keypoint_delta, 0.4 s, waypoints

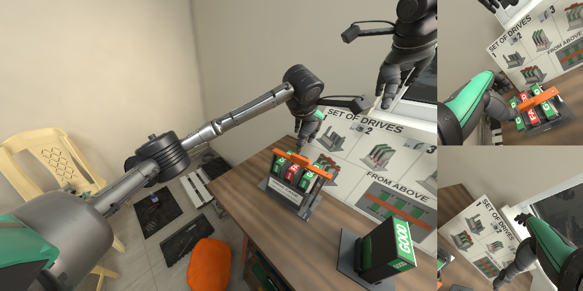R 429 168 383, 11 97 -21, 65 10 76, 96, tips 15 -30 112, 21 124 112, 4 124 114, -13 125 110, -29 121 89. L 251 282 370, 0 100 -1, -74 0 -68, 45, tips 15 -16 125, 21 -77 125, 4 -77 125, -12 -78 122, -27 -80 109. Base. Head 22 28. Camera 513, -4 60 80, 100 6 0

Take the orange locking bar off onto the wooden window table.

R500500500t500500500i500500500m500500500r500500500l500500500 L493526487508500516486500492t500492500i500509500m500509500r500510500l500511500 B500500500
